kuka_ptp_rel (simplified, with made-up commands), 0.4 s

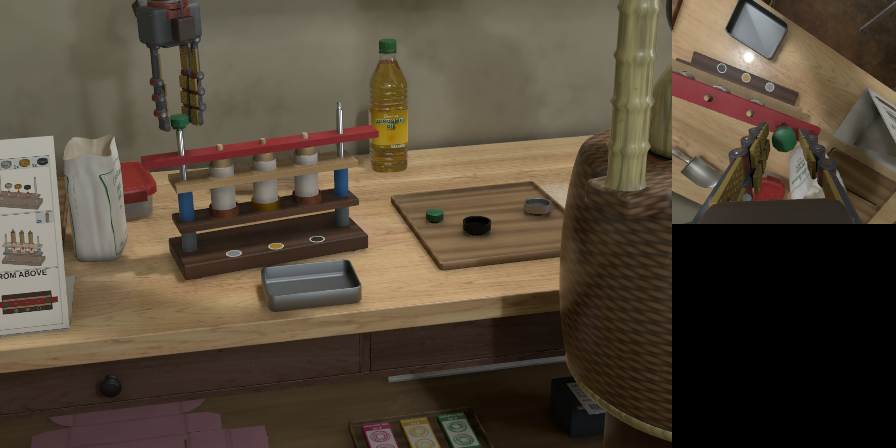R joints -39 57 10 43 0 70 -157, 662 521 270, -1 0 -100, -29 96 0, 42. Torso joints 329. Camera -885 1019 742, 82 -42 -39, -46 -89 -3

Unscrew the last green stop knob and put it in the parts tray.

PTP_REL {A1 -0.19, A2 0.03, A3 -0.09, A4 -0.04, A5 -0.44, A6 0.13, A7 47.33}
